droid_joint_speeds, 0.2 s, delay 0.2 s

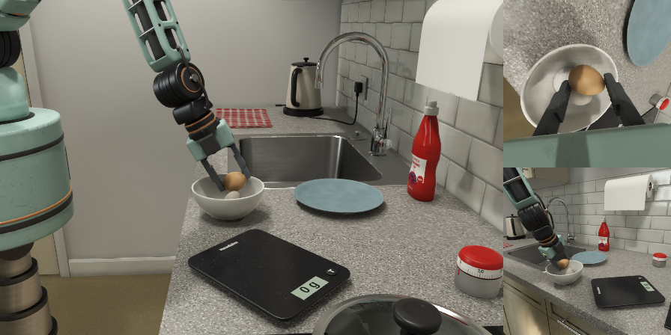R joints 64 45 -3 113 -72 -13 -36, 302 -527 67, 33 -32 -89, 63 -63 46, 50. Torso joints 291. Camera -301 -1117 387, 70 63 -32, 67 -74 0

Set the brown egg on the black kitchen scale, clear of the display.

[-0.24, 0.01, -0.55, -0.23, -0.77, -0.53, 1.32, 0.40, 0.001]
